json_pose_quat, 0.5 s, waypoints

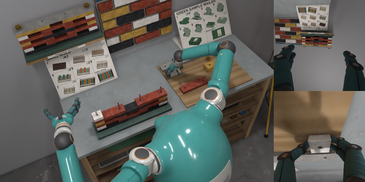R 505 -444 31, 33 -10 -94, 31 95 0, 50, tips 0 -33 145, 12 34 146, -12 34 146. L 434 348 459, 88 -41 -24, 42 91 0, 126, tips 0 75 145, 12 -74 147, -12 -74 147. Base. Camera -426 519 1421, 54 -37 -76, -65 -75 -10
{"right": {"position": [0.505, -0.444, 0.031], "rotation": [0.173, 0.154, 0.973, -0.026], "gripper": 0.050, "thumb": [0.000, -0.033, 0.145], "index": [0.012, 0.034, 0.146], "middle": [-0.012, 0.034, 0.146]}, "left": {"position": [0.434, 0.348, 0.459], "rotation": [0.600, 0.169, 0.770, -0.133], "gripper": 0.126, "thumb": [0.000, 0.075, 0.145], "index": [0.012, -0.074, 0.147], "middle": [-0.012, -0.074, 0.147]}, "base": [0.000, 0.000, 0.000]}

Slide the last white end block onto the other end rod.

{"right": {"position": [0.495, -0.424, 0.126], "rotation": [0.172, 0.228, 0.958, -0.039], "gripper": 0.034, "thumb": [0.000, 0.002, 0.132], "index": [0.012, 0.005, 0.138], "middle": [-0.012, 0.005, 0.138]}, "left": {"position": [0.433, 0.348, 0.460], "rotation": [0.601, 0.169, 0.770, -0.133]}}
